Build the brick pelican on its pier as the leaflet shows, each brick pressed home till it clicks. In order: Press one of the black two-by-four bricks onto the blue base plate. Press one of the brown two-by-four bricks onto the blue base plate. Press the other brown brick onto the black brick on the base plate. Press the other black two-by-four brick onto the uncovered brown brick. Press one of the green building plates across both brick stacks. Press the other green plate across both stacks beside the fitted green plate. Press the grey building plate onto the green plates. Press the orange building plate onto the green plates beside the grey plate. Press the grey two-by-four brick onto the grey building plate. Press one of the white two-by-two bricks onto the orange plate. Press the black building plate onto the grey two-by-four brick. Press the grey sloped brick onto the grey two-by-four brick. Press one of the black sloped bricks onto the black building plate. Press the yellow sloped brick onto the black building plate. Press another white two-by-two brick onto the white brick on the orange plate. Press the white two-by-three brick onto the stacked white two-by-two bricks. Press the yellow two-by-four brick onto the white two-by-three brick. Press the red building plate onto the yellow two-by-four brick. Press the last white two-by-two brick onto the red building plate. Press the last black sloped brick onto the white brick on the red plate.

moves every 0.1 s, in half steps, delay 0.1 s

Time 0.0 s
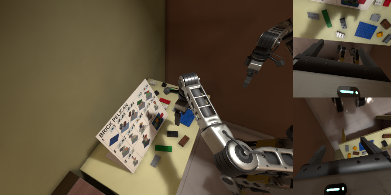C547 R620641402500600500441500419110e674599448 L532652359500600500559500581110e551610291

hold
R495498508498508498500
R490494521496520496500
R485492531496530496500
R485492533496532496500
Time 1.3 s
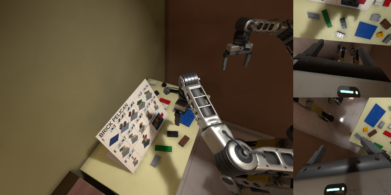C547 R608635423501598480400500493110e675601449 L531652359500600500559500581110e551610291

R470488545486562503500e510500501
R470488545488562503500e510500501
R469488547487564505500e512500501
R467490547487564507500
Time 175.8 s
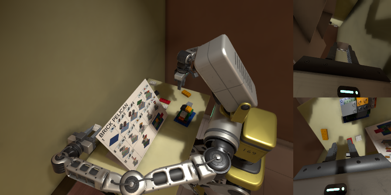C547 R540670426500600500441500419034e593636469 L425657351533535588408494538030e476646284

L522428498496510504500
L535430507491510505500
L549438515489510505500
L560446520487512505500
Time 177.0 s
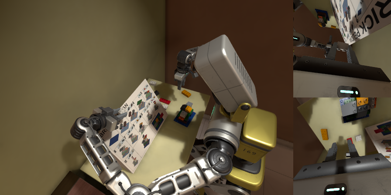C547 R540670426500600500441500419034e593636469 L463639358549554568421494561030e481634271

L576546505496512502500
L574548505496512502500
L572550505498512502500e508510483
L570552507498512502500e507506485
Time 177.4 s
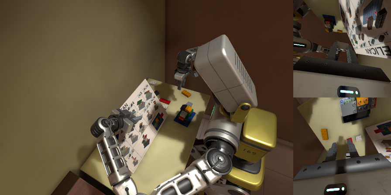C547 R540670426500600500441500419034e593636469 L480649360553557562427494568030e483638265

L568554506498514502500
L568556508498514500500
L565558510498514500500
L563558512498514500500
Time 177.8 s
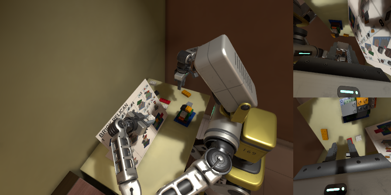C547 R540670426500600500441500419034e593636469 L494660361559558556434495575030e484640263

L561558512498514500500
L561560514498514500500
L561562516498516498500
L559562518496516498500
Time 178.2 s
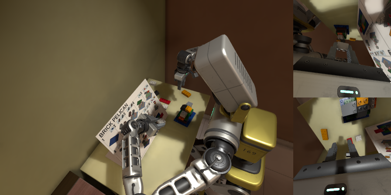C547 R540670426500600500441500419034e593636469 L507673364564559549442496581030e482644266

L559562518498516498500
L559562518498514498500e486522537
L557562515498514498500e488522541
L555560515498516500500e488524545
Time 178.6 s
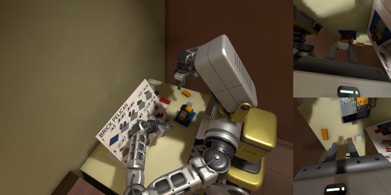C547 R540670426500600500441500419034e593636469 L520687368571558540452499588030e479650273

L551554515498514500500e490526545
L545548512498510498500e492522537
L531534509500508498500e496516526
L520520506
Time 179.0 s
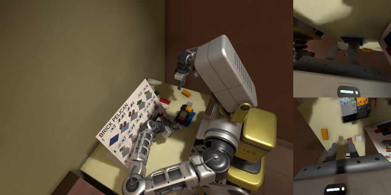C547 R540670426500600500441500419034e593636469 L530698371575558532460500592030e477655282

L508510501
hold
L500500500
hold
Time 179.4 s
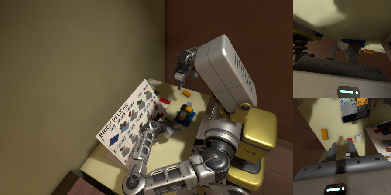C547 R540670426500600500441500419034e593636469 L532700371575558532461500592030e477656284

L500502500500502500500
L500512500
L500524502
L500528502
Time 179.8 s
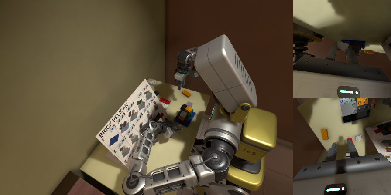C547 R540670426500600500441500419034e593636469 L532701372575558531462500593030e477657285

L500526500
L500520500500500502500
L500514500
L500508500
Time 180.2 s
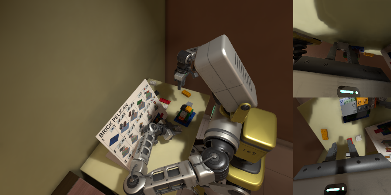C547 R540670426500600500441500419034e593636469 L532706372575558531462500593030e477660285

hold
L500502500
hold
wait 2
L500500500500500500510
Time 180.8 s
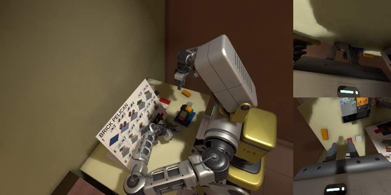C547 R540670426500600500441500419034e593636469 L532707372575558531462500592030e477660285

hold
hold
hold
L500492500
L500482500
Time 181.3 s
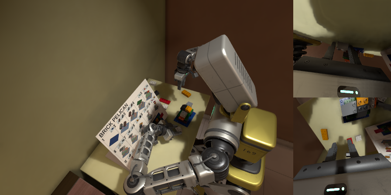C547 R540670426500600500441500419034e593636469 L532707372575558531462500592040e477660285

L500474498498500504500
L498470498495500512500
L496476500490500525500
L496488500484500541500
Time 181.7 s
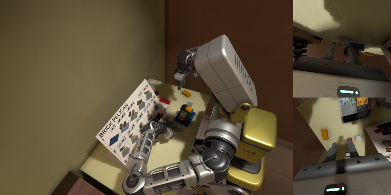C547 R540670426500600500441500419034e593636469 L532702371573562530462500592040e477656285

L496496500479500550511
L496496500479500556500
L496498500477500556500e504408585
L496498500477500556500
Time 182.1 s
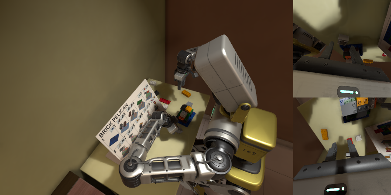C547 R540670426500600500441500419034e593636469 L531700371547586520462500593051e475641296

L496496500479500552500
L496496498482500544500
L498496500487498533500
L500496500492498523500
